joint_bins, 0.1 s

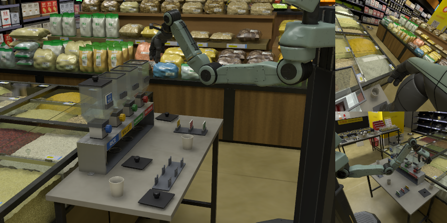R joints 55 74 69 -14 -106 30, 501 -650 1090, 18 -1 -98, 0 -100 1, 59, tips 20 18 149, 30 94 150, 8 98 150, -13 48 80. Torso joints 424. Base. Camera 1031 1436 1512, -26 -91 -32, -96 28 -1

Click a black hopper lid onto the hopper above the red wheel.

132 120 131 135 133 118 104 128 128 128 128 127 128 128 127 128 128 128 128 128 128 128 128
